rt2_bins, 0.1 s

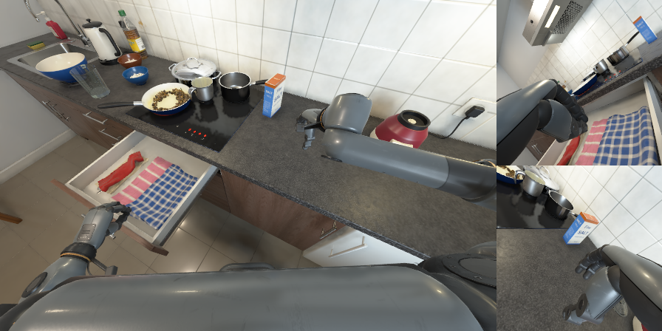R 519 -201 1081, 8 0 -100, 100 0 8, 60, tips 17 8 124, 27 85 125, 6 85 125, -16 86 121. L 323 389 956, 59 0 -81, -81 1 -59, 0, tips 17 -40 123, 24 -52 124, 6 -50 125, -13 -51 121. Base. Head -2 55. Camera 121 -3 1490, 57 -2 -82, -3 -100 0

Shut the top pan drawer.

0 128 128 128 128 128 128 96 128 128 128 128 128 128 128 128 128 128 128 128 116 135 123 128 122 128 255 128 128 128 128 128 128 128 128 128 128 128 128 128 128 128 128 128
